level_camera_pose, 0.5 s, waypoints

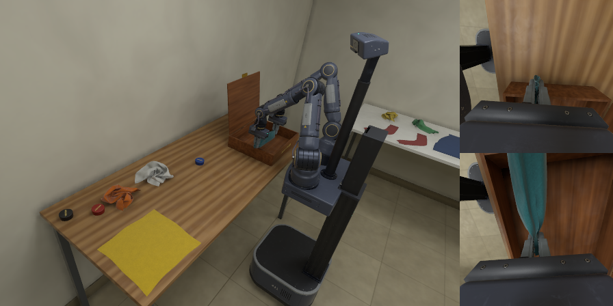R 391 860 1607, 1 100 0, -81 1 58, 8. L 252 861 1414, 0 100 -1, -81 0 59, 5. Base. Camera 1006, 6 55 83, 99 -11 0
R598715652501600500419501558008 L563715604500600499419500559005 B500500500

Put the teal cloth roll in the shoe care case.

R598715652501600500419501558005 L563715604500600499419500559003 B500488500
